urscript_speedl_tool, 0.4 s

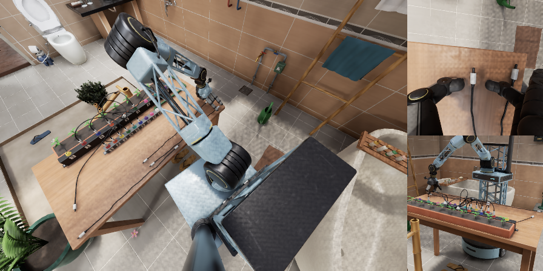R 24 804 769, 21 97 12, 77 -9 -63, 40, tips 0 -33 158, 30 122 160, 0 30 160, -30 125 157. Base. Camera 830, 0 87 49, 100 0 0

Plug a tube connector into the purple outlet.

speedl(in_tool([-0.010, -0.011, 0.051, 0.00, 0.00, -0.02]), a=5)
rq_move(213)
set_thumb([0.000, 0.003, 0.000])
set_index([0.000, 0.000, 0.000])
set_middle([0.000, -0.008, 0.000])
set_ring([0.000, 0.000, 0.000])
set_base([0.000, 0.000, 0.000])
